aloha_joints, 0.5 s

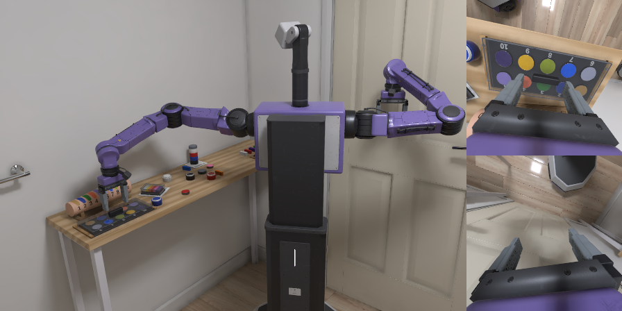R joints 78 95 135 129 -5 -151 101, 321 -368 279, 0 0 -100, 0 100 0, 94. L joints 141 80 -124 75 105 -91 -68, -215 693 67, 0 0 -100, -88 48 0, 79. Torso joints 755. Base. Camera -1536 -129 756, 91 23 -33, 23 -97 -5
[2.463, 1.403, -2.169, 1.309, 1.836, -1.591, -1.189, 0.84, 1.354, 1.660, 2.351, 2.250, -0.089, -2.630, 1.771, 1.00, 0.755, 0.000, 0.000, 0.000]

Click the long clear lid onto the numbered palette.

[2.427, 1.267, -2.186, 1.468, 1.816, -1.663, -1.217, 0.84, 1.354, 1.659, 2.352, 2.251, -0.087, -2.631, 1.773, 1.00, 0.755, 0.000, 0.000, 0.000]
